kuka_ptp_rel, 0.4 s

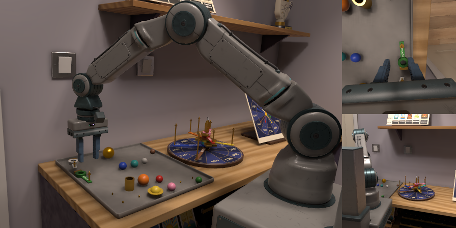R joints -30 48 -10 80 10 53 24, 612 245 80, -1 0 -100, 11 99 0, 39. Torso joints 507. Base. Camera -127 722 423, 64 -74 -22, -75 -66 6

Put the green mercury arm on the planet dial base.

PTP_REL {A1 -0.14, A2 1.56, A3 0.50, A4 -0.88, A5 -0.01, A6 -0.92, A7 0.26}
